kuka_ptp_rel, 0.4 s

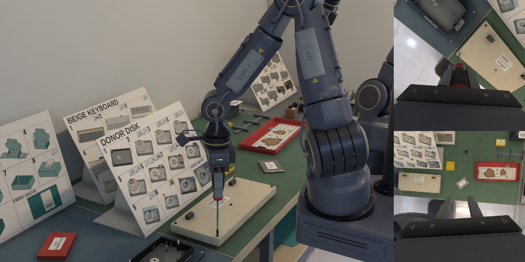R joints 23 -23 11 105 -7 72 -24, 326 -326 463, 39 5 -92, 15 -99 1, 38. L joints -54 39 -65 126 26 37 10, 352 209 170, 0 0 -100, 59 -81 0, 29. Torso joints 588. Base. Camera -235 1229 754, 50 -80 -34, -85 -53 -2

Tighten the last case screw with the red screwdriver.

L: PTP_REL {A1 -4.89, A2 10.34, A3 -9.99, A4 -0.16, A5 16.21, A6 6.84, A7 36.93}
L: GRIP(0.0)
